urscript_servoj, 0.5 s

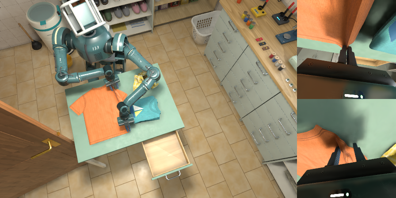R joints 85 -16 -100 102 -108 82 -95, 249 168 819, 16 11 -98, -57 82 0, 40. L joints 89 56 -103 97 -122 65 -106, 570 340 834, 46 20 -86, -39 92 0, 5. Torso joints 316. Base. Camera 897 529 2184, -40 -5 -92, -14 99 0
servoj([1.4863, -0.2747, -1.7399, 1.7866, -1.8819, 1.4278, -1.6509]) # right
rq_move(162) # right
servoj([1.5602, 0.9755, -1.7999, 1.6849, -2.1251, 1.1394, -1.8525]) # left
rq_move(244) # left
set_torso([0.316])
set_base([0.000, 0.000, 0.0000])

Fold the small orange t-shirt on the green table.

servoj([1.5165, -0.2859, -1.6739, 1.7775, -1.8637, 1.4659, -1.6929]) # right
rq_move(241) # left
set_base([0.000, 0.000, 0.0002])
